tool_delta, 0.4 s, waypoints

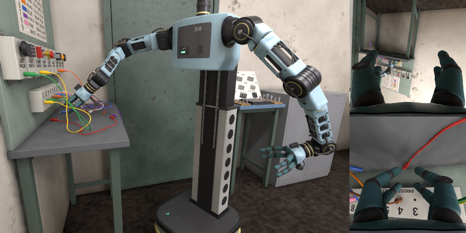R -529 210 993, -72 69 -11, 14 -1 -99, 25, tips 19 -21 131, 19 21 131, -19 21 131, -19 -21 131. L 415 377 777, -92 39 3, 2 12 -99, 112, tips 19 66 131, 19 -66 131, -19 -66 131, -19 66 131. Base. Camera 1101, 1 24 97, 100 -2 0

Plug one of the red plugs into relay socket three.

R486501572510495510501t500500500i500500500m500500499r500500500 L500500500t500500500r500500500 B500500500
